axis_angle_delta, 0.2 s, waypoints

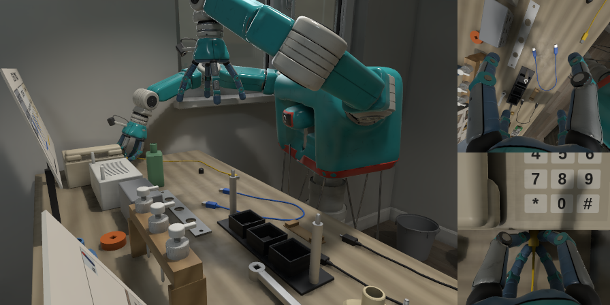R 689 -162 48, 37 13 -92, -39 -88 -28, 16, tips 0 -17 123, 17 0 123, 0 12 122, -12 0 122. L 440 218 285, 0 0 -100, 0 -100 0, 126, tips 0 73 123, 73 0 123, 0 -73 123, -73 0 123. Base. Camera 552 941 351, -20 -94 -27, -98 21 -1

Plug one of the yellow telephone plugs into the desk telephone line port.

right position: 0.6 0.2 0.4; rotation: 0.50 -0.87 0.00 1.2; gripper: 0.1; thumb: 0.0 0.7 -0.3; index: -1.0 0.0 -0.4; middle: 0.0 -0.8 -0.4; ring: 0.7 0.0 -0.4
left position: 0.0 0.1 -0.1
base: 0.0 0.0 0.0
